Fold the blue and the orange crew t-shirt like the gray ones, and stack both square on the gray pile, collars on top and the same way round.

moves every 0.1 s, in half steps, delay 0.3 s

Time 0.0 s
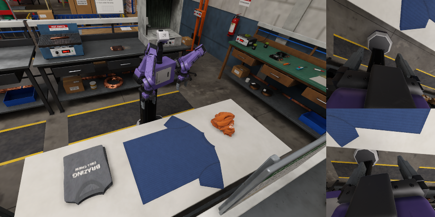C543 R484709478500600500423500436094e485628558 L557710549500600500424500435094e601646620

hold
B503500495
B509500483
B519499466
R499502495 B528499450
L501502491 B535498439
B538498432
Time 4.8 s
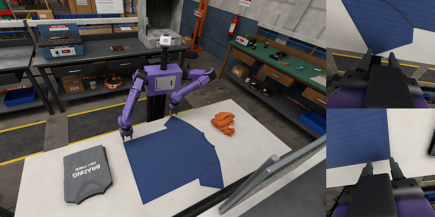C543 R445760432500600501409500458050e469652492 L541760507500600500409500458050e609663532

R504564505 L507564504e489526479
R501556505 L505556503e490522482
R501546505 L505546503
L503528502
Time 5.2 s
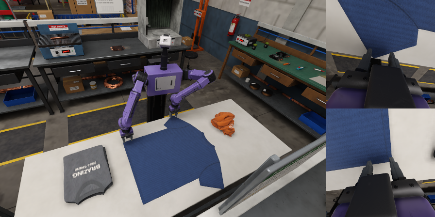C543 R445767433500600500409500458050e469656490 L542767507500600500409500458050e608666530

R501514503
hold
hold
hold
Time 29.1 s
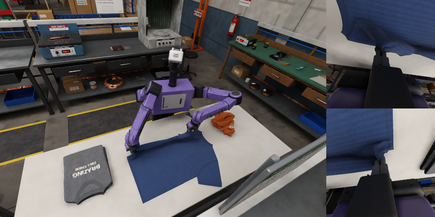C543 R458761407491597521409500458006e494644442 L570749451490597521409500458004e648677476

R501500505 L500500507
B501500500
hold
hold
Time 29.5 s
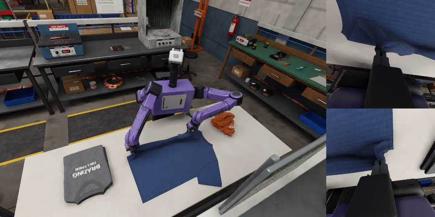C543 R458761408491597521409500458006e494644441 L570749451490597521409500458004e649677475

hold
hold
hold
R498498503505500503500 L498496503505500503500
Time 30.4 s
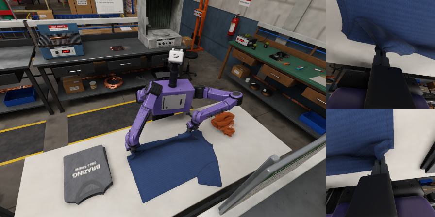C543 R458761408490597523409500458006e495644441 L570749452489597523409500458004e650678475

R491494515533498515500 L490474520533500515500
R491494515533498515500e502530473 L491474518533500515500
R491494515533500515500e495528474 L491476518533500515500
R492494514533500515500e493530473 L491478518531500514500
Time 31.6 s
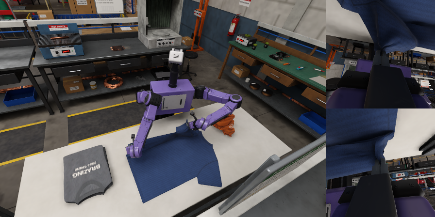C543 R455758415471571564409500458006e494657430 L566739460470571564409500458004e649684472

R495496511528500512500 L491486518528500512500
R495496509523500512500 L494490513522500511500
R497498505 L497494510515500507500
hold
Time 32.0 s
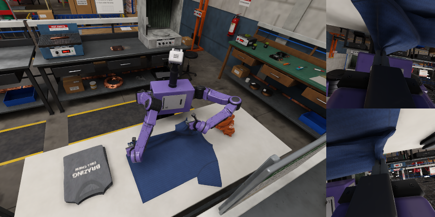C543 R454758416465557575409500458006e495663426 L564736463465556575409500458004e649687471

hold
hold
hold
hold
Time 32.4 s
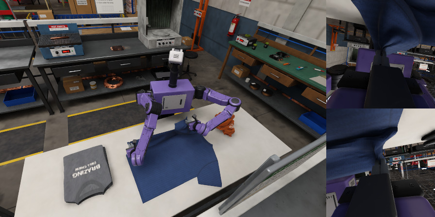C543 R453757417463547580409500458006e495668424 L563735465463547580409500458004e649689470

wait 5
R498494503504500500500 L500494504502500501500
R496488507508500502500 L499488506504500500500
R494482510511500505500 L498484508508502502500
R491480511511500505500 L498482508508502502500
R491480511513500506500 L498482508510502503500
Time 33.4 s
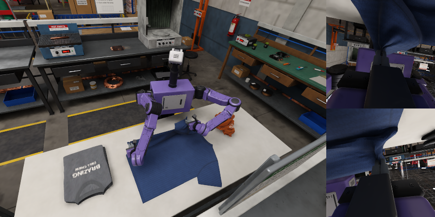C543 R453757418463546580409500458006e495668424 L563735465462547580409500458004e649689470

R491482511511500505500 L498482508507500504500
R495486509509500505500 L497488505505500503500
L498492503
hold
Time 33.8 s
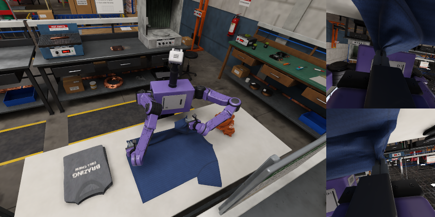C543 R452754419462540583409500458006e496668424 L563732466462543582409500458004e649689470

hold
hold
hold
hold
hold
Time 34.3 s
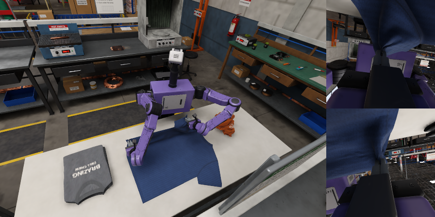C543 R452753420461537584409500458006e496669424 L563731467462541583409500458004e649689470

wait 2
R499506497503498499500 L501506498502500501500
R502514492 L503514495503500502500
R506522487504498500500 L507524488506500501500
R509526482505500503500 L509532482508500502500
R509524477 L511536478
R509520477503500502500 L513538475
R508514479 L514536473503500502500
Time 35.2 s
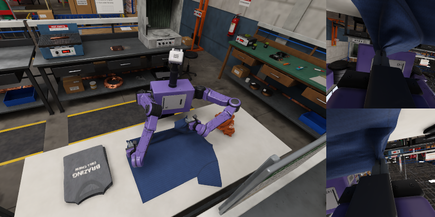C543 R452755418460536585409501458006e495672422 L563733465461538584409500458004e648691469

R509512482 L515536472
R509510482 L513534471
R509508482 L514534469502500501500
R509508482 L514532469
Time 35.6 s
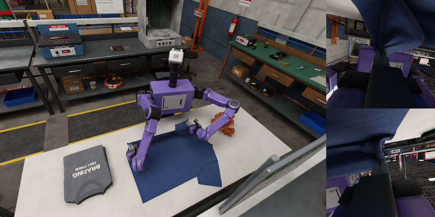C543 R453758415460534585409500458006e495676421 L565738462461536585409500458004e647693468

R509508482 L514534469502500501500
R508510484 L514534469502500501500
R508510484 L514534469
R508512484 L514534469
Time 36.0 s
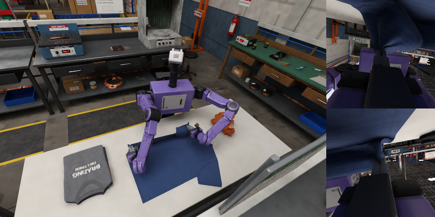C543 R455759412460534585409500458006e494679420 L567744456460535585409500458004e645695465

R508512484 L516536470
R508514484 L513534471
R507514485 L515534472
R507514485 L513534471
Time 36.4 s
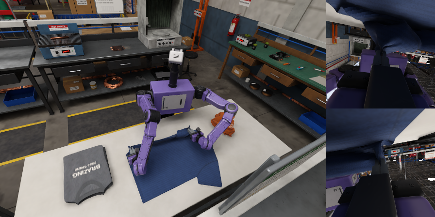C543 R456761410460534585409500458006e494681419 L569749452460534585409500458004e643697463

R507514485 L514534469
R507514485 L514536469
R507514485 L513534471
R506512487 L513530475
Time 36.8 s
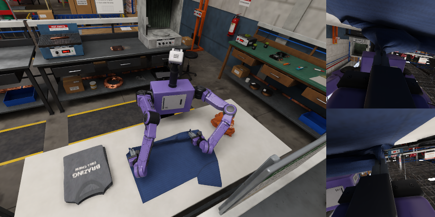C543 R457763408460534585409500458006e493684418 L572754447460534585409500458004e640699461

R503510490 L510524480
hold
hold
hold
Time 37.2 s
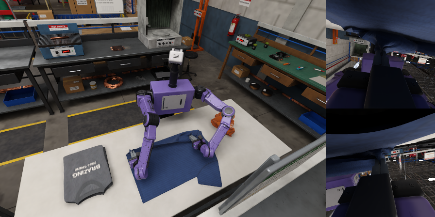C543 R458765405460534585409500458006e492687417 L574759443460534585409500458004e637701458

R500500500
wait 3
R501500498498500499505 L502500497500500500510
R503500495497500498515 L505500491498500499516e498506499
R502502492 L505502489497500498500e502512504
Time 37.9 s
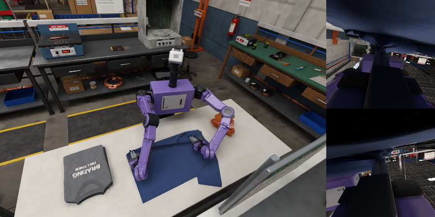C543 R459765405460534585409500458006e492688417 L574761442460534585409500458004e636701457

R503502490495500497510 L506502487495500497510e500514500
R503502490 L506502487e502514504
R503502490494500499510 L506502487495500497510e502514504
R505502491494500499500 L506500487495500497500e502516504
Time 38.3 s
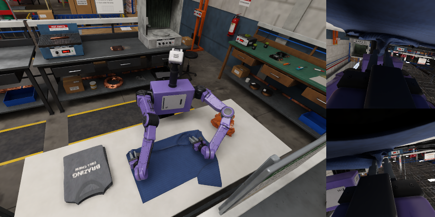C543 R459765404461535585409500458021e492688417 L575761441460535585409500458020e636702457

R505502491494500499510 L505500489495500497510e505520508
R505502491 L505502489495502497500e504526509
R505500489495500497500 L506500487495500497500e504532509
R507492481490500497500 L511494478490500497500e505524510
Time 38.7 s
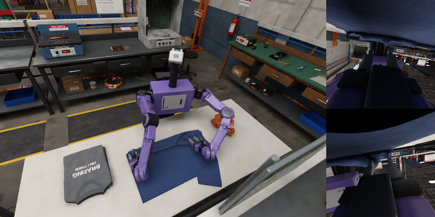C543 R459766403461538584409500458041e491688417 L575761439461538584409500458040e636704458

R514482469485500493500 L518482466485498493500
R523468451476500490500 L526468450477498488500
R531456437469500486500 L531458437469498486500
R534450429463502484500 L530450432465500484500
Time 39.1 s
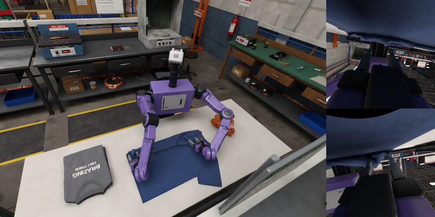C543 R460766401461541583409500458051e491687417 L576761437462541583409500458050e637708459

R531448430463506484500 L529450433465498481500
R531448434462510486500 L526450438464494478500
R529450438461514488500 L526452441464488478500
R526450441461516488500e500450516 L524452445467484477500
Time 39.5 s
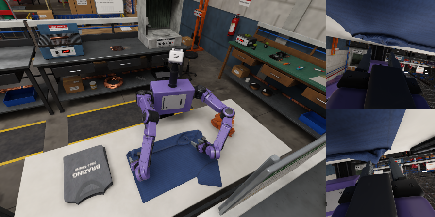C543 R464760393464554576409500458051e491681418 L581756428464554576410500457050e637704459

R525450443461518490500e499452518 L526454446467482477500
R526452446461518490500e499454518 L525454447467482477500
R525452447461518490500e497452520 L522456448467482477500
R523454451462518489500 L520458451467482477500
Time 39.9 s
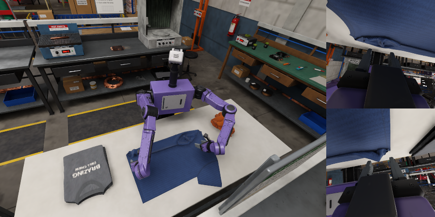C543 R469753383473571565407498464051e490673420 L585748419468571563412502453050e639696459

R522454452461518488500 L520458456467482477500
R520456456460518489500 L518460459467482477500
R518456459461518490500 L517460461467482477500
R516458465461518490500 L514464466467482477500
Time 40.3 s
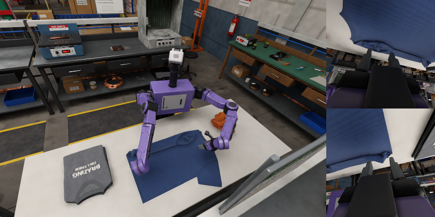C543 R473745375483584551404497473051e490665423 L588741411472584546417504444050e640691461

R514460469462518489500 L513464471467482477500
R510464476466516491500 L509472477472484481500
R508472484474512493500 L506476483476488485500
R503482490483508497500 L503486490485492491500
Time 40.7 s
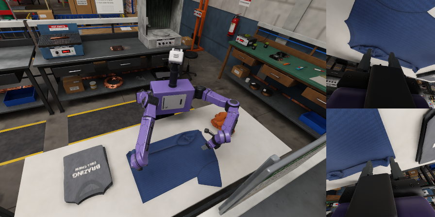C543 R476739368492594534401497483051e490658427 L591735405480594528423503436050e642687463

hold
hold
hold
hold
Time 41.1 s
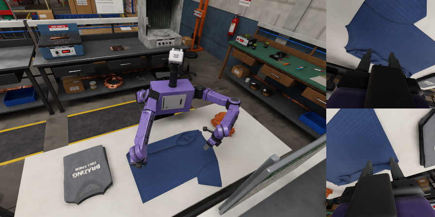C543 R477734365498598519400500491051e491651432 L592731402487598514429500430050e644685465

hold
R496500507498506499500 L495500511499494497500
R492500514496514500500 L491500523498486496500
R483500525493526500500 L482502538497474493500
R477500533492534502500 L476502551495466492500
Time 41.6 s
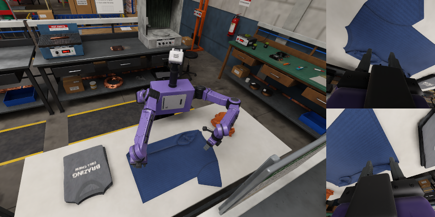C543 R477734365498598517400500492051e491651433 L592731401488598512429500429050e644685465

R472502542491540504500 L471504559496460491500
R470504545489544503500e505466538 L469506566496456491500
R469506547489546503500e502464539 L468510567496456491500
R468508549489546503500e497462540 L467512566495454490500
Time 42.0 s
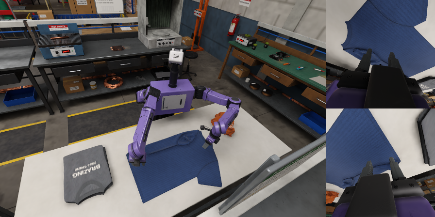C543 R475734367500599515400499502051e492648435 L590732406489599510437501422050e646685467

R470508550489544503500e492464540 L467512566495456490500
R469510551489544503500e497468540 L467514566495454490500
R469512551489544503500 L466514568495454490500
R468512553491544504500 L466516568496454491500
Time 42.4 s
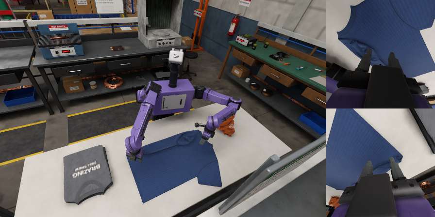C543 R470735374501600509403499525051e493643441 L585733416493600505457502410050e649687471

R469514554493546503500e504478533 L467518569498454492500
R468516556496546502500e494478529 L468520567499454495500
R468518556496546502500e492480525 L466524568499454497500
R467524557499546502500e496488518 L466528568499454497500
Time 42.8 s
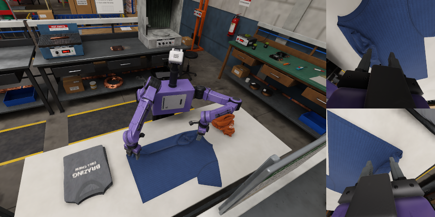C543 R466736382501600503412500547051e493638447 L580735426498600501480501402050e650689472

R468528560500546500500e502492513 L465532570500454500500
R467534562500546500500 L465536570500454500500
R469538563500546500500 L465540570500454500500
R467540562500546500500 L466544568500454500500
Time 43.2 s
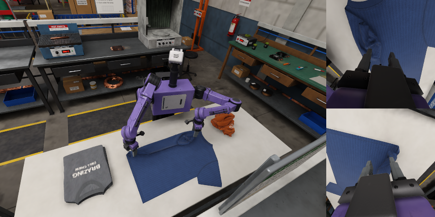C543 R461739391500600500426500567051e492635451 L575738436500600500504500400050e650691472

R471536555502540501500 L469540558500460500500
R476530547502532501500 L475532548502468501500
R484518530502520501500 L483520532502480501500e491528492
R492510516 Le498518496
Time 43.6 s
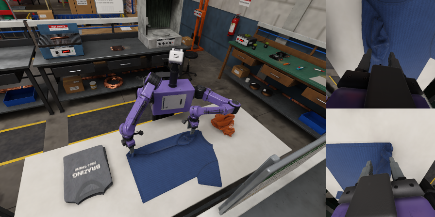C543 R456745400501600500445501583051e492635452 L570744447501600500528500404050e649696471

R499504506500504500500
L499502502
hold
hold
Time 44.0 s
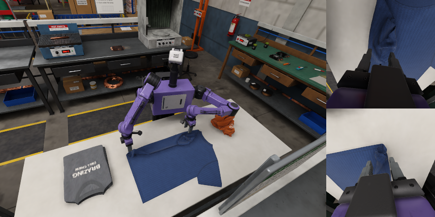C543 R453748406500600500457500590051e491635452 L566748453501600500541500409050e648701469

R495508497500500500497 L497508498
R491516495500500500495 L496518495
R485530491 L491530492
R482540487500500500496 L488540488499498502497
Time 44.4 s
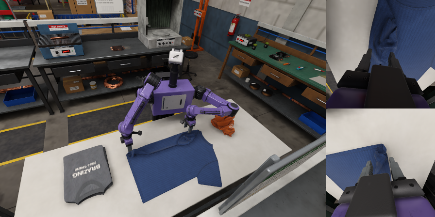C543 R453749406500600500458500591051e492635452 L566749453500600501542500409050e648701469

R482550487 L487546490
R482552487500500500497 L487552490
R487554490 L491552492
R490554494 L492552493
